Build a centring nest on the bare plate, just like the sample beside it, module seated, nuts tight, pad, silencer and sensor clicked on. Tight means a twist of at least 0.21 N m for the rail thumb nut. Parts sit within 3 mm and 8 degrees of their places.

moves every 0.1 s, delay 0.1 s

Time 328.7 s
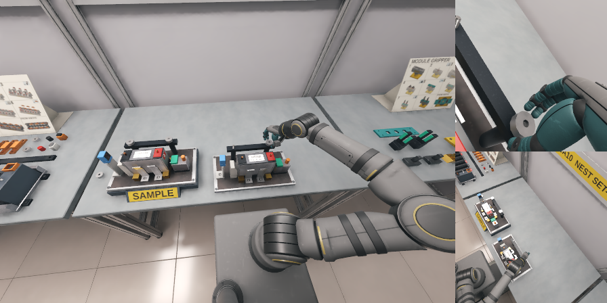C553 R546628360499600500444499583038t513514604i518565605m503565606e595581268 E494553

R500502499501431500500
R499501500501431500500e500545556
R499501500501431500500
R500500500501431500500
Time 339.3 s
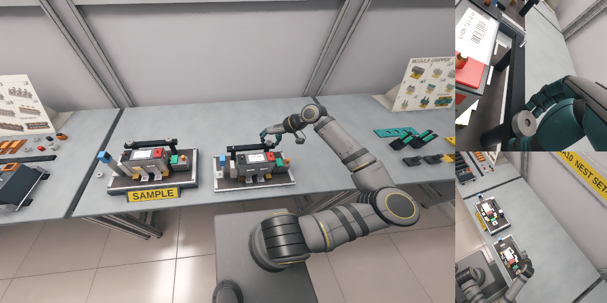C553 R546629360499600501402499521038t512514605i517565605m503564605e597599287 E494553

R500500500501430499500
R500500500501430499500e465481550
R500499500500430499500e459465544
R501499501501431498500e456454534
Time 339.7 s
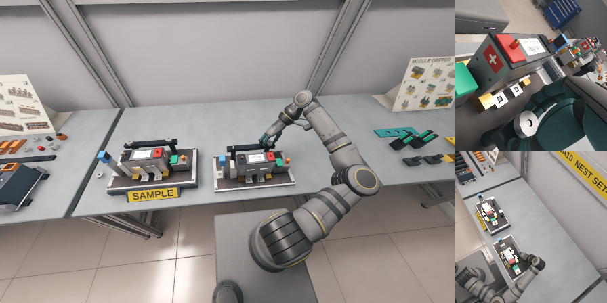C553 R546629359498600501417499445038t513514605i517565605m503564605e587597304 E494553

R501498501501444499500e461459524
R501497501501466499500
R501497500500485499500m500501501
hold
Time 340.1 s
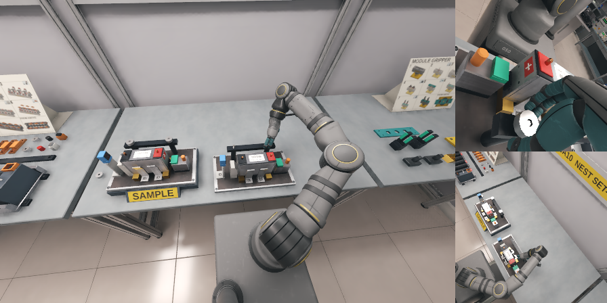C553 R547629359498600501460500408038t512514605i517565605m503564605e578586310 E494553

hold
hold
Rt500504500i500497500m500496500
Rt500505500i500496500m500494500
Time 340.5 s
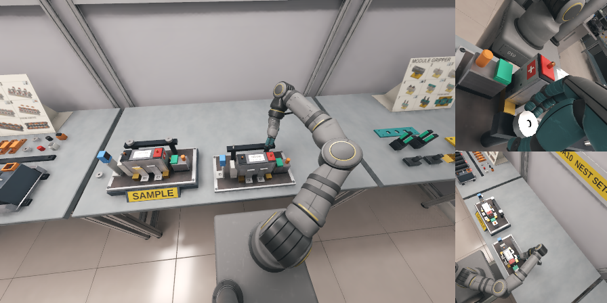C553 R547629359499600501462500407037t512514605i517564605m503564606e577586310 E494553

Rt500505500i500496500
Rt500505500i501496500m500494500
Rt500504500i501496500m500494500
Rt500499500i500496500m500494500
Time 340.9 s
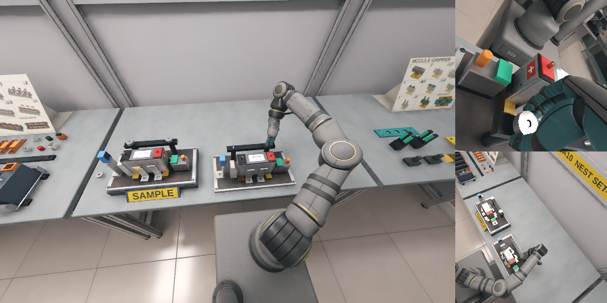C553 R547629359499600501462500407026t513519605i518559605m503557606e577586310 E494553

Rt500499500i500496501m500494500
Ri500496500m500499499
Ri500495500
Rt500503499i500498499m500497498
Rt501510498i499494498m500494498
Rt501515497i499490497m500492498
R500500501500502500500t501513497
R500500501500508500500t501514497i500490497m501493498e501493496
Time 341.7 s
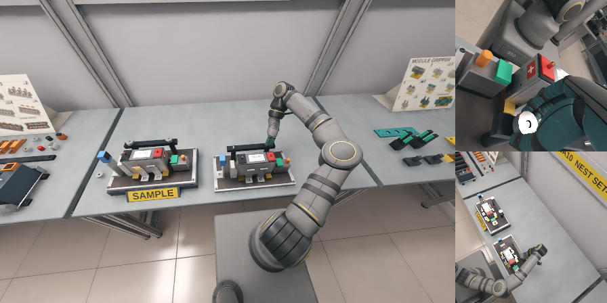C553 R547629359499600501462500408022t513520604i518555605m503554605e577586310 E494553

R500500501500519500500t501516496i500489496m501492497e504488490
R500500501500536500500t501517495i499488496
R500500501500553501500
R500500501499563501500
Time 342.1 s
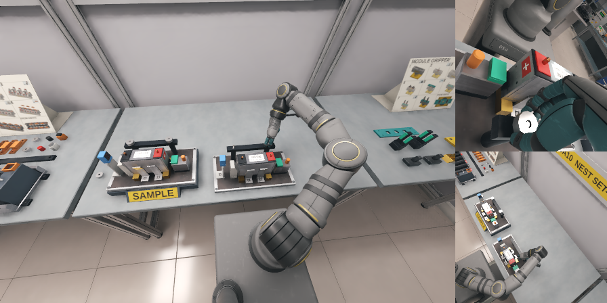C553 R547629359499600501440500420021t513520604i518554605m503554606e581582305 E494553

R500500501499568501500
R500500502499569501500
R500500502499570502500
R500500502499570502500
